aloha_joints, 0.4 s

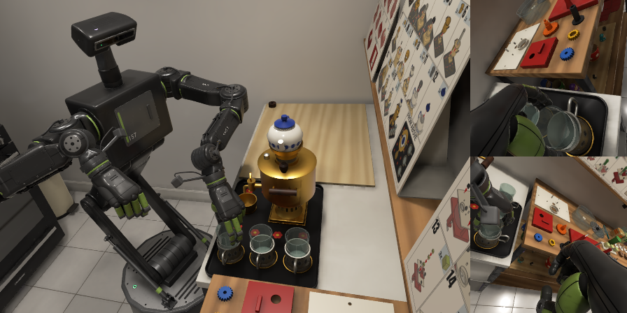R joints 98 81 -75 133 -102 83 -128, 392 -301 256, 0 0 -100, 100 0 0, 8, tips 17 31 106, 18 64 108, 7 43 74, -10 41 66, -22 39 60. L joints 87 2 -96 78 58 -62 61, 530 -131 105, -2 0 -100, -90 43 2, 73, tips 15 -3 125, 24 -90 125, 7 -90 125, -10 -40 65, -21 -39 58. Torso joints 375. Base. Camera 1006 -640 827, -52 65 -56, 82 56 -12
[1.523, 0.029, -1.672, 1.361, 1.008, -1.090, 1.062, 0.76, 0.015, -0.003, 0.125, 0.024, -0.090, 0.125, 0.007, -0.090, 0.125, -0.010, -0.040, 0.065, -0.021, -0.039, 0.058, 1.719, 1.417, -1.314, 2.317, -1.785, 1.449, -2.241, 0.08, 0.017, 0.031, 0.106, 0.018, 0.064, 0.108, 0.007, 0.043, 0.074, -0.010, 0.041, 0.066, -0.022, 0.039, 0.060, 0.375, 0.000, 0.000, 0.000]

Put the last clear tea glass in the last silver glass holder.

[1.550, 0.035, -1.650, 1.380, 1.032, -1.119, 1.055, 0.75, 0.015, -0.004, 0.125, 0.024, -0.091, 0.125, 0.007, -0.091, 0.125, -0.010, -0.041, 0.065, -0.021, -0.038, 0.059, 1.719, 1.417, -1.314, 2.318, -1.785, 1.449, -2.241, 0.08, 0.017, 0.031, 0.107, 0.018, 0.063, 0.108, 0.007, 0.043, 0.074, -0.010, 0.041, 0.066, -0.021, 0.039, 0.060, 0.375, 0.000, 0.000, 0.000]
